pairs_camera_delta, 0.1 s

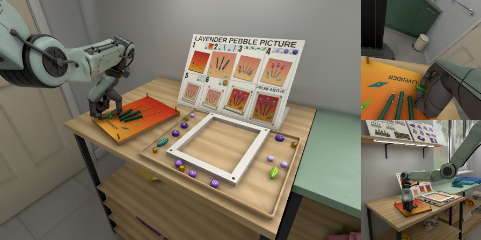R -271 -11 803, 18 82 55, -93 32 -18, 4, tips 23 39 128, 24 71 130, 8 54 77, -13 51 69. Base. Camera 416, -6 -85 -52

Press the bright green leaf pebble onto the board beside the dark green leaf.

position x=+1 y=+11 z=+6 rotation rx=-0.2 ry=-0.1 rz=+0.0 grip=-4 thumb thumb_x=+0 thumb_y=+11 thumb_z=-4 index index_x=+2 index_y=-10 index_z=-5 middle middle_x=+0 middle_y=+0 middle_z=-1 ring ring_x=+0 ring_y=+0 ring_z=+0 | base forward=+0 left=+0 turn_left=+0.0
